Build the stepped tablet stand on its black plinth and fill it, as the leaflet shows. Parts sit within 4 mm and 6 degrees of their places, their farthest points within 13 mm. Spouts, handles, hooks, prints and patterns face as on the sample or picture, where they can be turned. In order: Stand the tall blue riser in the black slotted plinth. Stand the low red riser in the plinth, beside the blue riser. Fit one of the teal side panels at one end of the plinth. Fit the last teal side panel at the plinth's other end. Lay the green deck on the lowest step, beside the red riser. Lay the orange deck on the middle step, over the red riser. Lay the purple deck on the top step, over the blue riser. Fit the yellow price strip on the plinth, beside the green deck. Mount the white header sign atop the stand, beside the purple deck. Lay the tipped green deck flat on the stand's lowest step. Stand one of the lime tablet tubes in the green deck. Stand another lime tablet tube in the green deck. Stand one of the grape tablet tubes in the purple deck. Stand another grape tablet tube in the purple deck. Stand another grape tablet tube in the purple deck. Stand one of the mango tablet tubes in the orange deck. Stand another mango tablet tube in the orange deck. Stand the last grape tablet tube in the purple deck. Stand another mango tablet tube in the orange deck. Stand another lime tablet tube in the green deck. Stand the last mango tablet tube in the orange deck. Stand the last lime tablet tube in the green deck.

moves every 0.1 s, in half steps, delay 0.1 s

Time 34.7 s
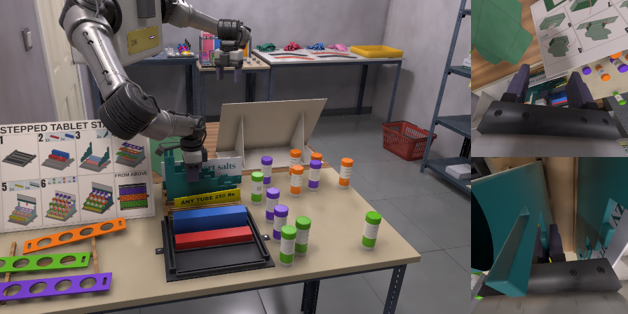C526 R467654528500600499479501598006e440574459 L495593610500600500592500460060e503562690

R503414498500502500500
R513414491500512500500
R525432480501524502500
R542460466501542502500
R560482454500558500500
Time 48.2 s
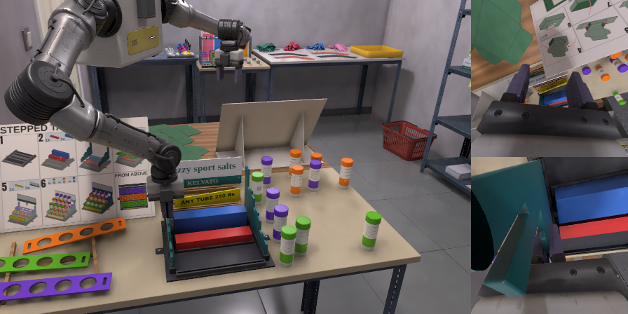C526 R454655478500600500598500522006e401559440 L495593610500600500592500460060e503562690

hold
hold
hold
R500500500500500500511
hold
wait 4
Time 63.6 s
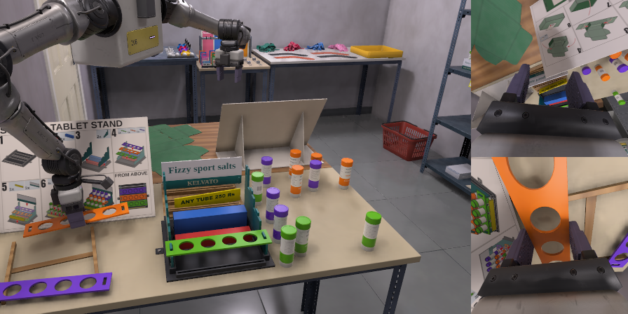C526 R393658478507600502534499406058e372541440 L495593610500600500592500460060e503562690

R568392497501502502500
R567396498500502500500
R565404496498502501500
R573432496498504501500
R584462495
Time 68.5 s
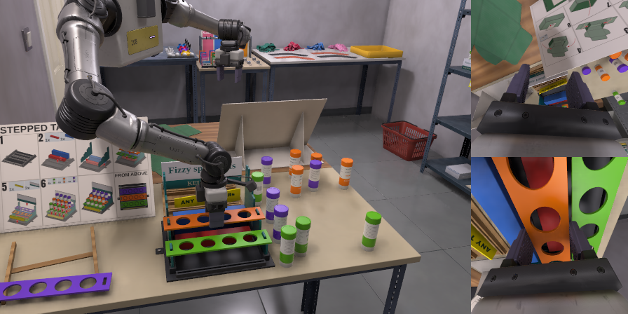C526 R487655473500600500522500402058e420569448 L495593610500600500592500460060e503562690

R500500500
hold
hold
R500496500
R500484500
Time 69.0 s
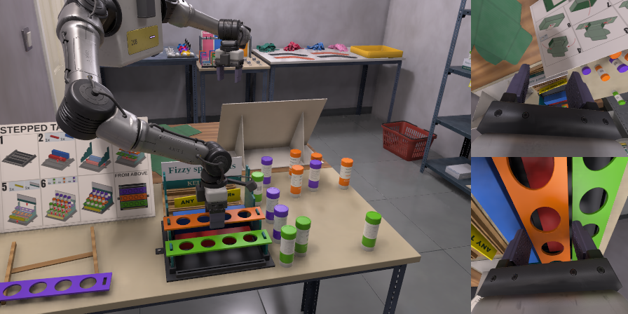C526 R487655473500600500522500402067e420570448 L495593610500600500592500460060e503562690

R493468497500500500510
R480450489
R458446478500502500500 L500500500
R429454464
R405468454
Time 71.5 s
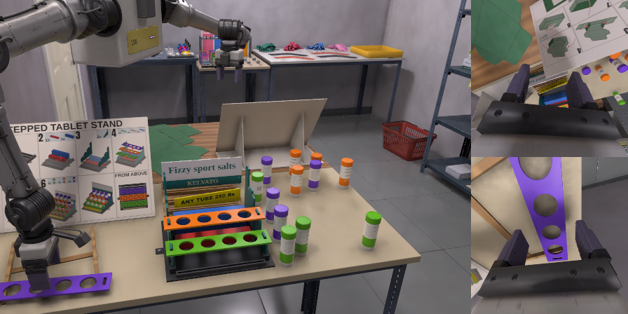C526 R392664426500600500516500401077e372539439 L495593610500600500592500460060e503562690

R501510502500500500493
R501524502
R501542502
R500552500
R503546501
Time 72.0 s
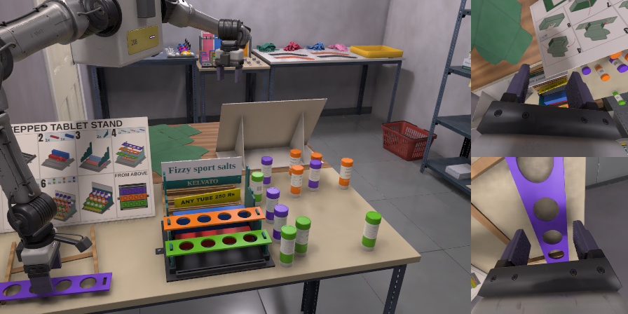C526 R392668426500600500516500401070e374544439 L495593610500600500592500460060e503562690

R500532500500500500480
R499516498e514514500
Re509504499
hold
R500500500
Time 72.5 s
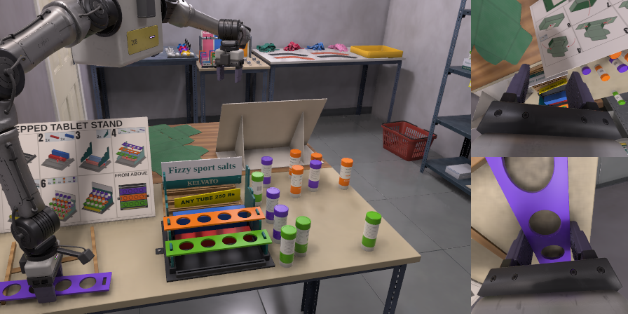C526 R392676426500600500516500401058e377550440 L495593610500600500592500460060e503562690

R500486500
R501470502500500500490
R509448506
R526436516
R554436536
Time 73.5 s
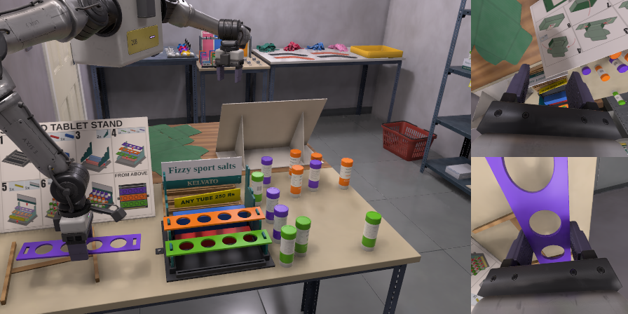C526 R412653440500600499517499401058e372536439 L495593610500600500592500460060e503562690

R597456567
R598460569500498500500
R599462570500498500500
R601462569500498500500
R601464569500498500500
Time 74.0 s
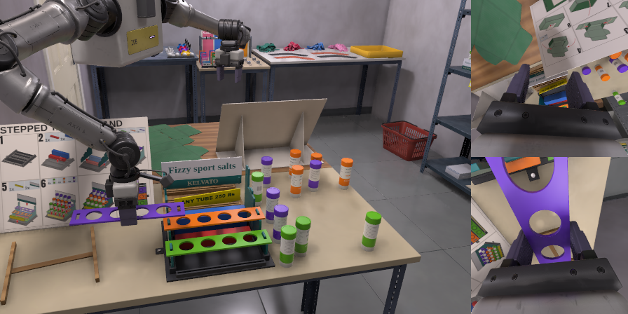C526 R437642458500600499518499402058e379541438 L495593610500600500592500460060e503562690

R601466569e573546501
R601466569500498500500e583544504
R601466569500496500500e589542509
R598468569
R594472566
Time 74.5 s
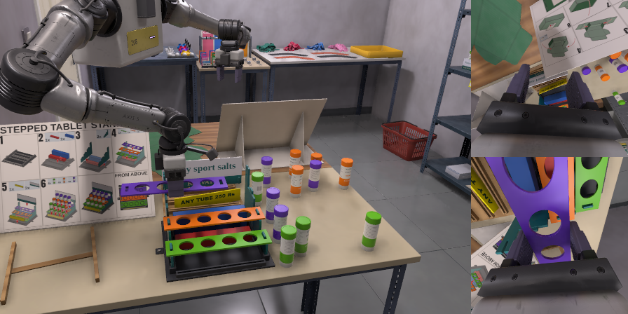C526 R464632476500600499520499402058e399553439 L495593610500600500592500460060e503562690

R579492555501498497500
R561518543
R538550527
R519570514500500500500
R505564504 L500500500
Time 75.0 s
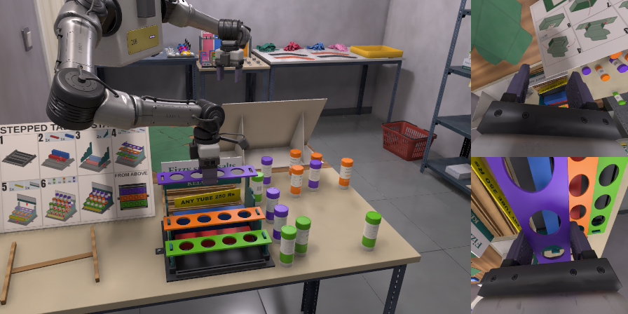C526 R483634489500600500521499402058e418564445 L495593610500600500592500460060e503562690

R500544500
R499522498
hold
hold
hold
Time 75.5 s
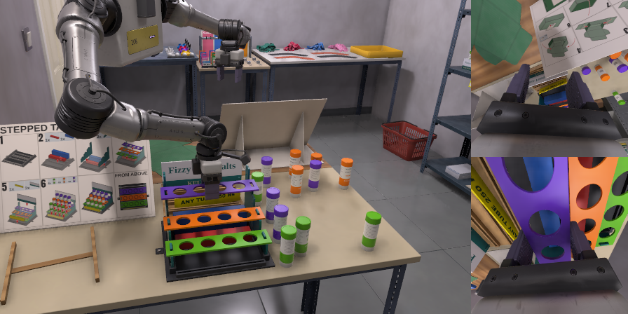C526 R483644490500600500522499402058e419569448 L495593610500600500592500460060e503562690

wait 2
R501502502
R501506502497500499500
R501508502494500499500
R500510500
R500510500
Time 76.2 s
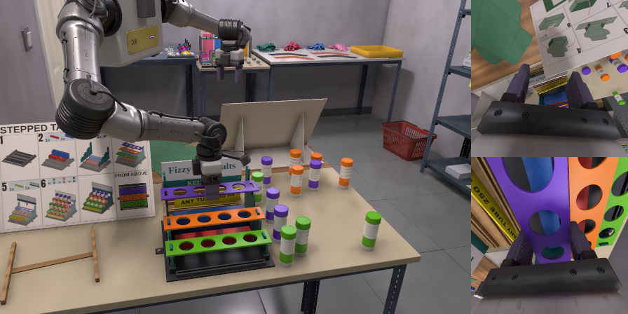C526 R483645490501600498521497402058e420569448 L495593610500600500592500460060e503562690

R500510500
R500508500
R500510500
R500510500
R500510500
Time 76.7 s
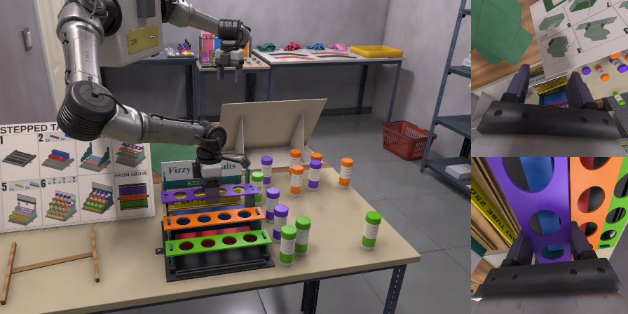C526 R484647490501600497522497402058e420571449 L495593610500600500592500460060e503562690

R500510500
R500510500
R500508500
hold
hold
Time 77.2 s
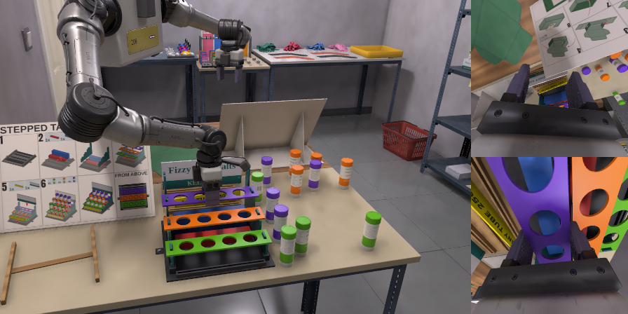C526 R484650490501600497522497402058e420572450 L495593610500600500592500460060e503562690

R500500500
hold
R500500500500500500500
hold
R500500500500500500510
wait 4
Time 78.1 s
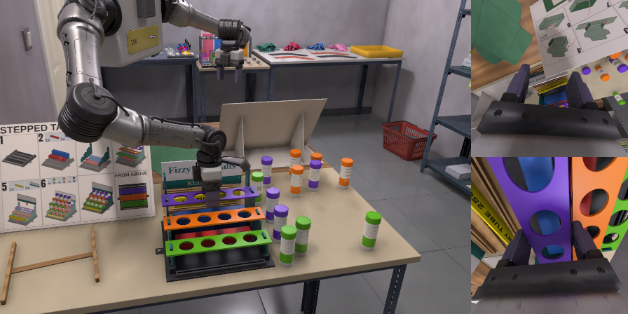C526 R484650490501600497522497402068e420572449 L495593610500600500592500460060e503562690

hold
R500496500
R500486500
R498470501
R495450506501498502500
R488444521501496502460
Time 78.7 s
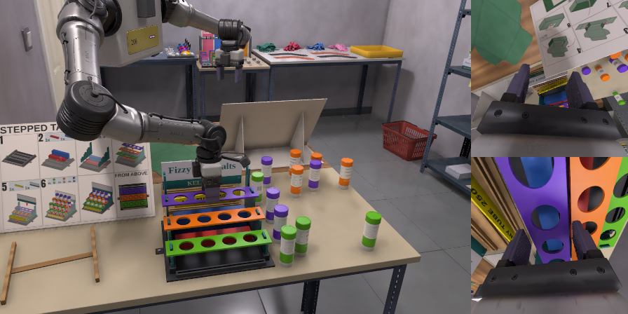C526 R483645490501600497522497402068e420570449 L495593610500600500592500460060e503562690

R478458539501496502500
R468486559503494501500 L501500502
R457512578503490501500
R452528586501490502500
R457536578501492502500 L500500500
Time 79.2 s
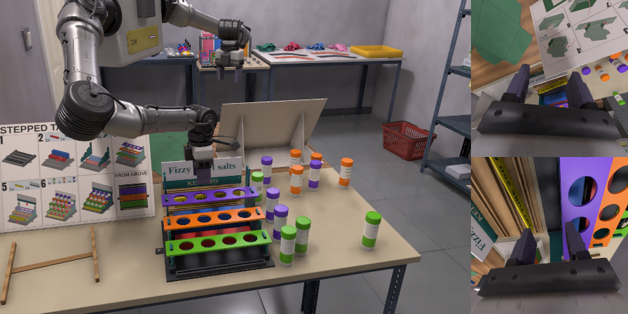C526 R475640504501600499528498404044e419570448 L495593611500600500592500460060e503562691

R467544561503492501500
R476560543501494502500e508536526
R483568529501496502500e507532524
R491552518
R492532510
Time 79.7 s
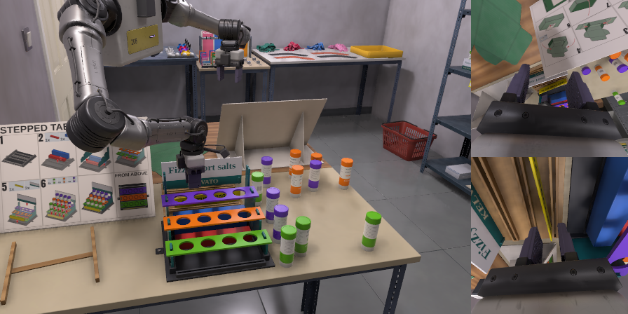C526 R468654517500600500533500406028e422580455 L495593611500600500592500460060e503562691

hold
hold
hold
R500520500500500500487
R498540501
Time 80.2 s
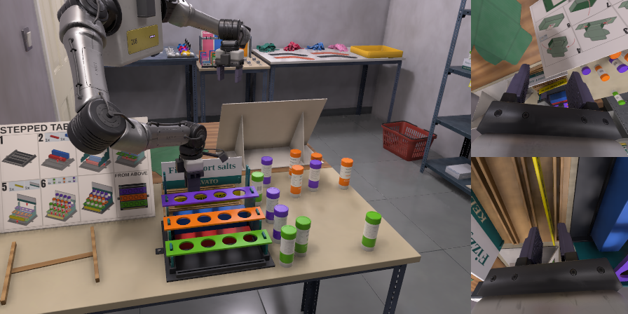C526 R468657518500600500533500406028e421583457 L495593610500600500592500460060e503562691

R498548501
R500542500502500499475
R500526500
R500510500
hold
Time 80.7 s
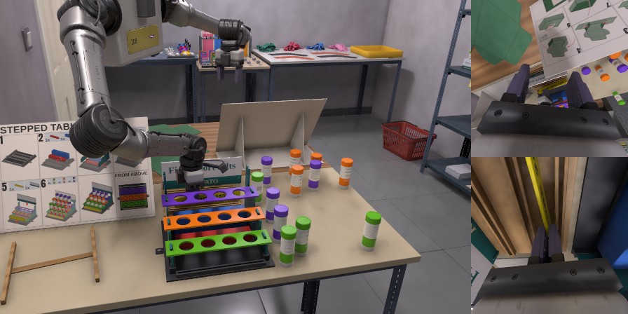C526 R468666518500600500533500406004e421586460 L495593610500600500592500460060e503562691

R500502500
R500490500
R500470500
R500438500
R501410497
R503394483e502448464
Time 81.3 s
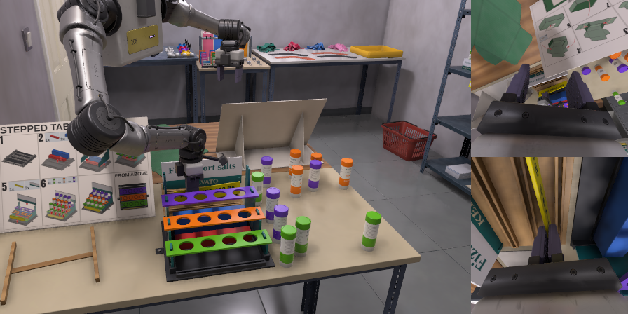C526 R467657518500600500533500406003e421584458 L495593611500600500592500460060e503562691

R506388469
R507384461
R506384459500502500500
R506394459
R508412456498502501500
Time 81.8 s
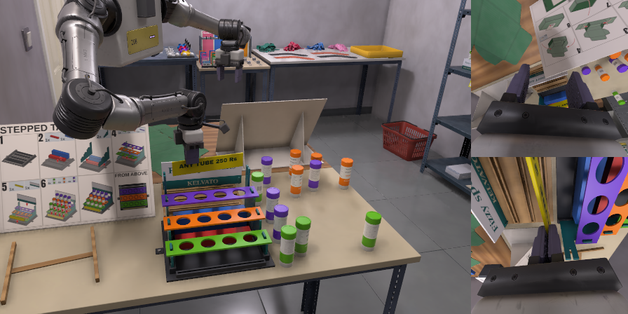C526 R469628510501600500532500405003e419569448 L495593611500600500592500460060e503562691

R510446437498504501500
R514478418
R516504404500504500500
R519520400500504500500
R517540398500504500500
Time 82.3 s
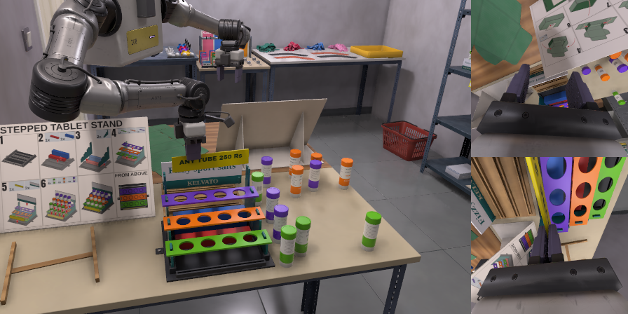C526 R472619490500600500529500404003e410557441 L495593610500600500592500460060e503562691

R518554395500506500500
R518562393e489496498
R518564393499504498500
R517566394499506498500
R516568397
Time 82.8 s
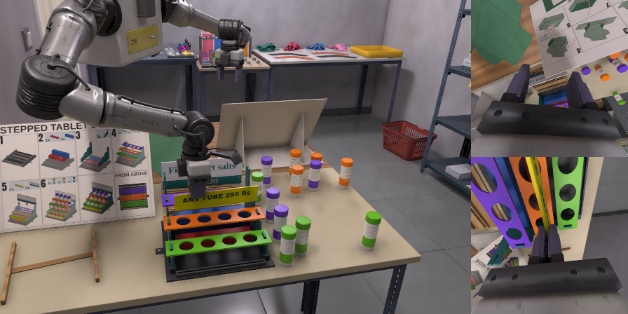C526 R477634462500600500525500403003e405555440 L495593610500600500592500460060e503562691

R516566407499504498500
R514568422
R509576453498502501500
R505580479
R503568498
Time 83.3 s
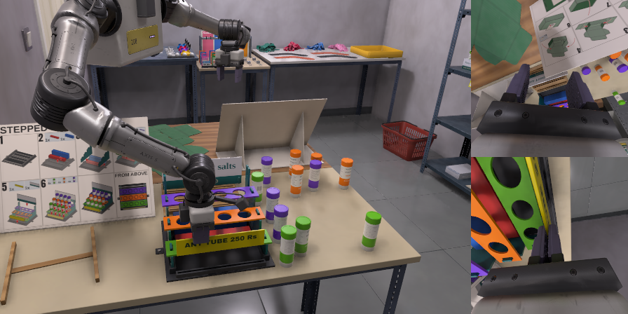C526 R480653442500600500522500403003e410563443 L495593610500600500592500460060e503562691

R501546502
R500522500
hold
hold
hold
R499502503
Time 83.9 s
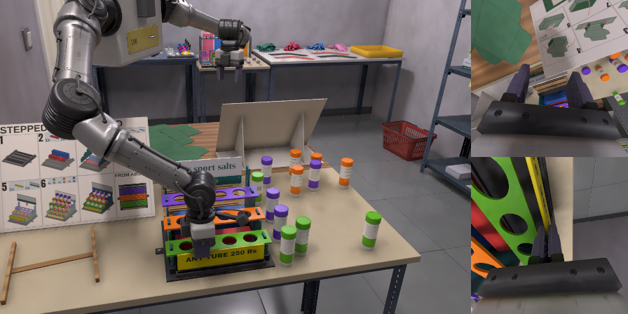C526 R481661442500600500522500403003e413569446 L495593610500600500592500460060e503562691

R499506503502502499500
R499508503
R500508500
R500510500
R500510500
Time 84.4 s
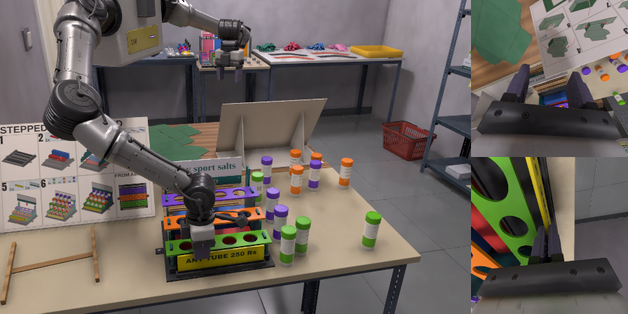C526 R481663442500600500522500402003e414569447 L495593611500600500592500460060e503562691

R500510500
R500510500
R498512501
R498510501
R499510503500500500500e506500501
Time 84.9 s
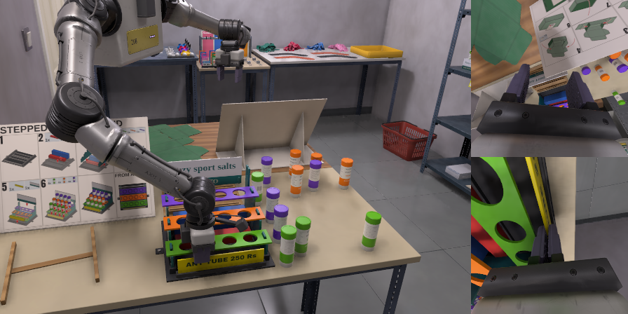C526 R480665442500600500522500402003e414571448 L495593610500600500592500460060e503562691

R501510502e508500502
R501508502
hold
hold
R499500503
hold
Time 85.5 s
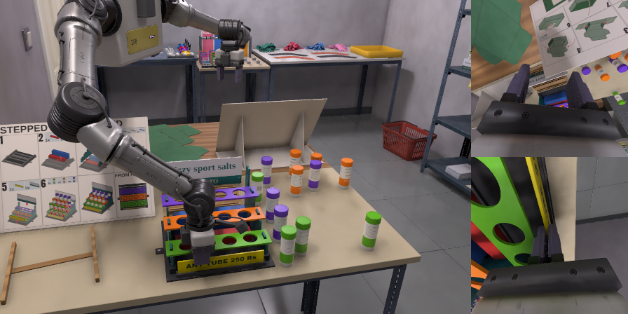C526 R481666442500600500522500402003e415571448 L495593610500600500592500460060e503562691

hold
hold
R501500502
hold
R501500502500500500510 L501500502
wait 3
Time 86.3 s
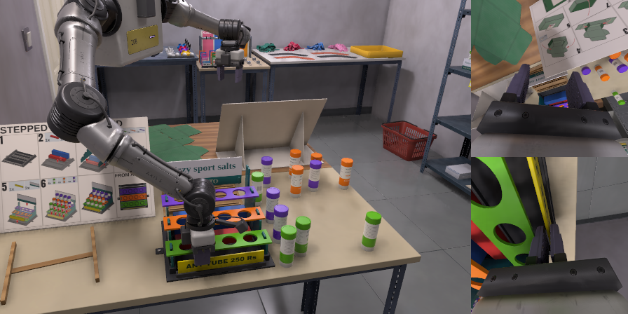C526 R481666442500600500522500402012e415571448 L495593611500600500592500460060e503562691

R498492501
R498476501
R499456506
R500436517 L500500500
R499430544502500499517
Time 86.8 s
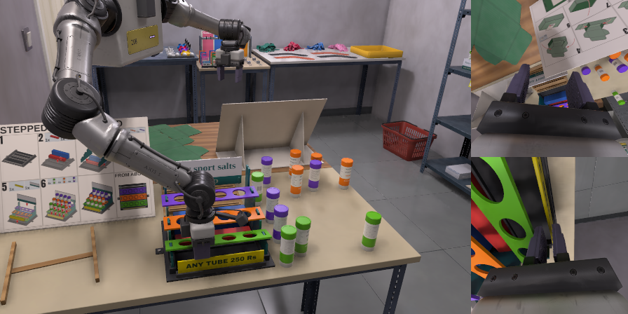C526 R481660443500600500522500402013e414568446 L495593611500600500592500460060e503562691

R496436578
R492446608
R491454621
R492460622
R494474625e523512509
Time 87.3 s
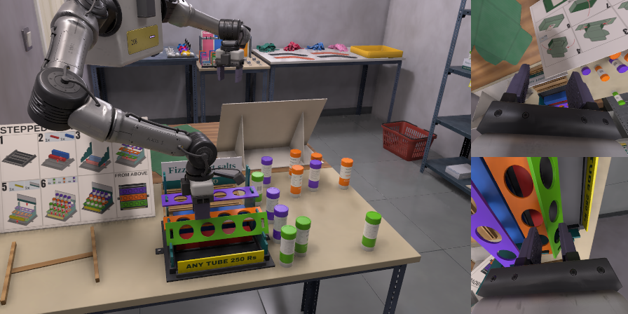C526 R479644467501600500522500402030e409562443 L495593611500600500592500460060e503562691

R493486631501502502500e535522515
R491488632
R491488632
R491488632
R491488632
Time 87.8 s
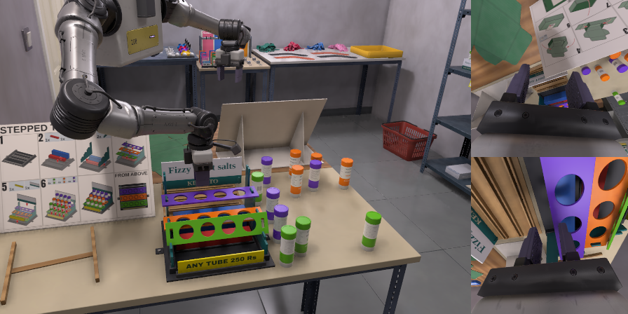C526 R477640501500600500521500402030e417569447 L495593610500600500592500460060e503562691

R491488632
R493488631500502500500e568548560
R493488631e571548568
R492488627e567548576
R492488619e560546580
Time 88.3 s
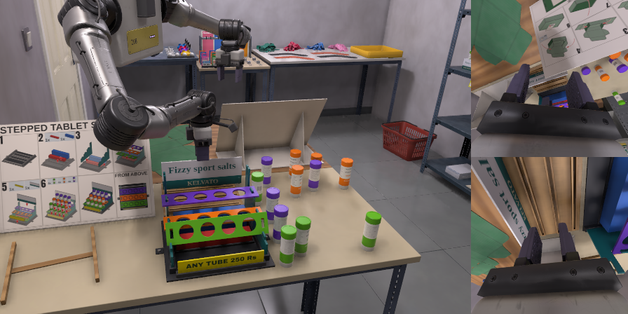C526 R474636536500600500520500402030e434582462 L496593611500600500592500460060e503562691

R492490598e549536571
R495494567
R498498536
R499498513
hold
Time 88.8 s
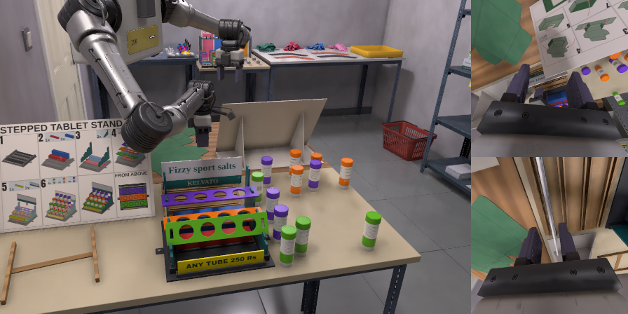C526 R473634555500600500520500402030e445591478 L495593611500600500592500460060e503562691

hold
hold
R500514500500500500487
R502528499
R500548500
R502562499
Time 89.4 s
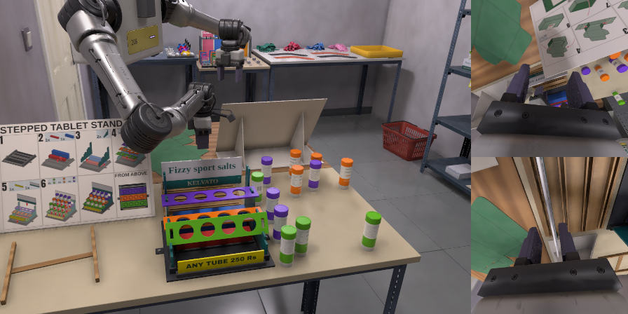C526 R473637555500600500520500402030e444592478 L495593611500600500592500460060e503562691

R499570498
R500566500
R500554500
R500536500500500500483
R500518500
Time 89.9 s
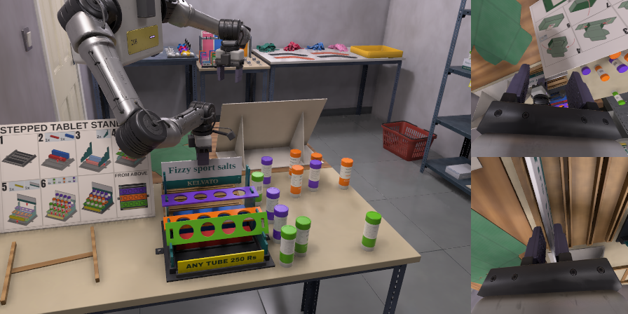C526 R473654555500600500520500402017e440596481 L495593611500600500592500460060e503562691

hold
hold
R500500500
R500486500
R500468500e510486490
R502436499e517476486
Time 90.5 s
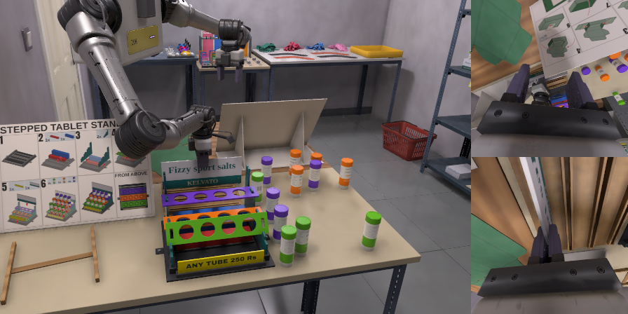C526 R473655555500600500520500402004e440597481 L495593611500600500592500460060e503562691

R501412494e519472482
R504410478e513466469
R505420455
R511424427
R513424409500498500500
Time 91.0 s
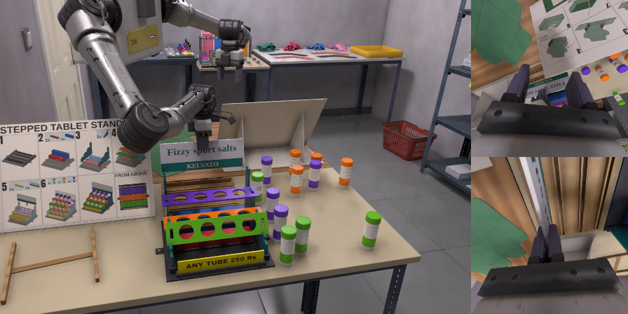C526 R474635550500600500520500402004e443589474 L495593611500600500592500460060e503562691

R514424400
R513424399
R514422400
R514424400
R513432409500498500500
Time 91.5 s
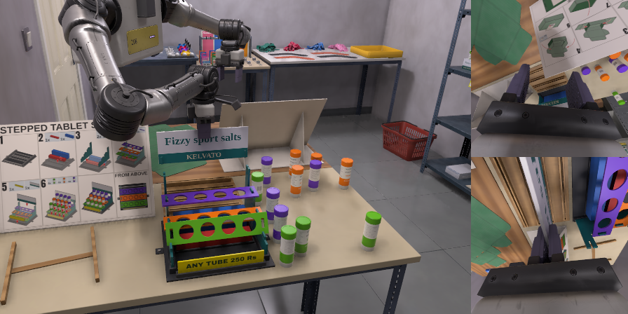C526 R477615525500600500521500402004e434572455 L495593611500600500592500460060e503562691

R511446420
R510480433
R509512443e466478479
R506532462
R502532479
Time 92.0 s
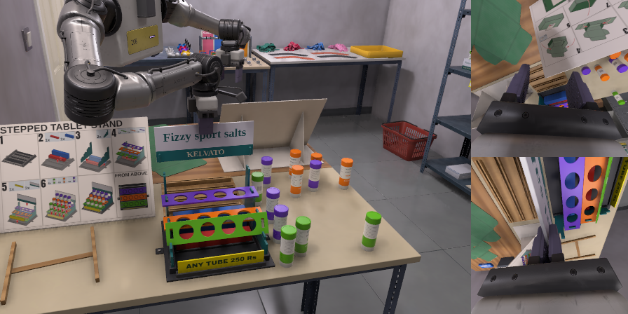C526 R480605505500600500522500402004e424560445 L495593611500600500592500460060e503562691

R501522494
hold
hold
hold
R500500500
R500504500
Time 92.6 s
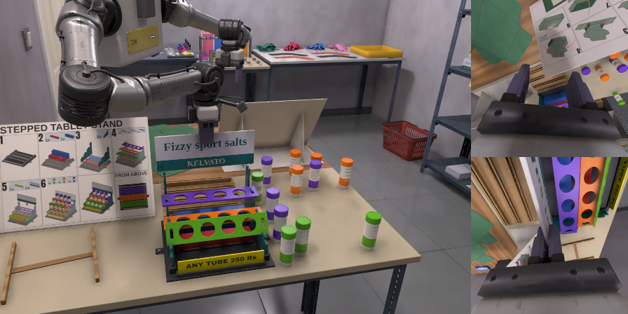C526 R480610502500600500522500402004e422561445 L495593611500600500592500460060e503562691

R500508500
R500510500
R500510500
R500512500
R500512500
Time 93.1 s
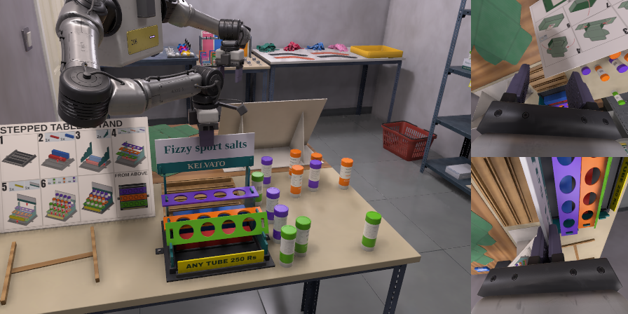C526 R481612502500600500522500402004e422562445 L495593611500600500592500460060e503562691

R500510500
R500510500
R500510500
R500510500
R500510500
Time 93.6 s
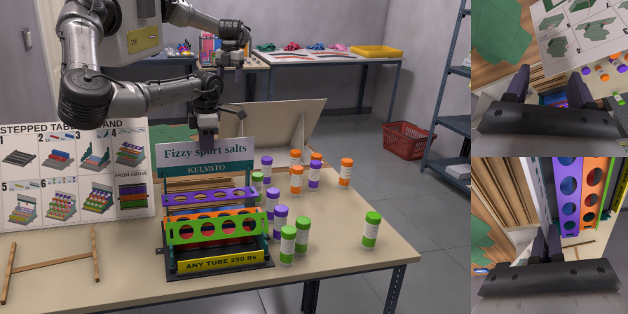C526 R480616502500600500522500402004e421563446 L495593611500600500592500460060e503562691

R500510500
R500510500
R500510500
R500512500
R500512500
